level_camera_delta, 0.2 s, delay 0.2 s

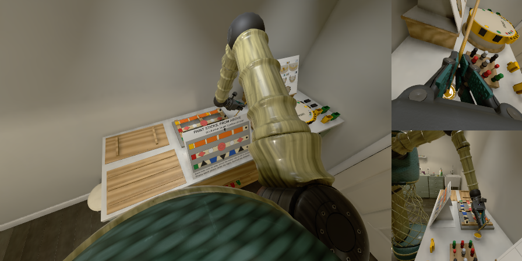R 345 698 827, 80 49 33, 38 0 -92, 7. Base. Head -27 50. Camera 825, 0 76 65, 100 0 0

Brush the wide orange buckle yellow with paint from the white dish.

R400483503508500478493 B500500500
